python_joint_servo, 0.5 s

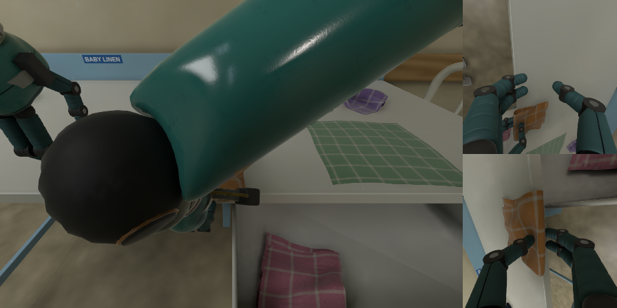R joints 91 13 -105 98 -142 83 126, 444 45 807, 67 -7 -74, -74 5 -67, 15, tips 0 -17 145, 12 15 146, -12 17 146. L joints 104 70 -115 121 -121 49 87, 476 238 902, 43 0 -90, 90 0 43, 40, tips 0 29 146, 12 -28 146, -12 -27 146. Torso joints 484. Base. Head 0 34. Camera 197 0 1058, 83 0 -56, 0 -100 0
right.servo_j([1.583, 0.231, -1.834, 1.713, -2.482, 1.443, 2.191])
right.gripper.move(0.015)
right.move_thumb(0.000, -0.017, 0.145)
right.move_index(0.012, 0.015, 0.146)
right.move_middle(-0.012, 0.017, 0.146)
left.servo_j([1.819, 1.224, -2.001, 2.106, -2.112, 0.861, 1.513])
left.gripper.move(0.040)
left.move_thumb(0.000, 0.029, 0.146)
left.move_index(0.012, -0.028, 0.146)
left.move_middle(-0.012, -0.027, 0.146)
torso.move(0.484)
base.move(0.000, 0.000, 0.000)
head.move(0.001, 0.599)

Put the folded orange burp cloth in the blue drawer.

right.servo_j([1.596, 0.246, -1.819, 1.725, -2.461, 1.443, 2.176])
right.gripper.move(0.000)
right.move_thumb(0.000, -0.008, 0.145)
right.move_index(0.012, 0.006, 0.147)
right.move_middle(-0.012, 0.008, 0.146)
left.gripper.move(0.039)
left.move_thumb(0.000, 0.029, 0.145)
left.move_index(0.012, -0.027, 0.146)
head.move(0.001, 0.597)
